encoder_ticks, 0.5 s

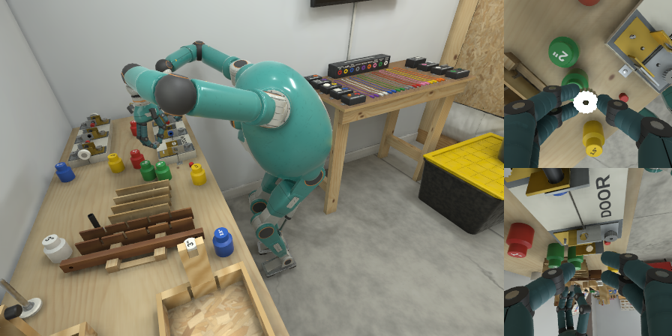R joints 110 87 -74 123 -51 49 51, 423 -84 1003, 1 71 -71, -100 0 0, 27, tips 0 -22 145, 12 22 147, -12 22 146. L joints 135 64 -90 106 -66 86 -65, 470 120 1004, 1 0 -100, -68 -74 0, 17, tips 0 17 145, 12 -17 146, -12 -17 147. Torso joints 400. Base. Camera 267 1004 1443, -13 -81 -57, -98 20 -7
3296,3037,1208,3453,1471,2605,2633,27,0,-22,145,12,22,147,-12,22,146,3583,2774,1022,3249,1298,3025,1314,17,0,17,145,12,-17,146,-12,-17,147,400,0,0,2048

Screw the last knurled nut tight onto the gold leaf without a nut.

3295,3037,1208,3451,1473,2606,2631,27,0,-23,145,12,22,147,-12,22,146,3583,2772,1021,3247,1297,3025,1313,2,0,8,142,12,-11,144,-12,-9,144,400,-12,74,1883
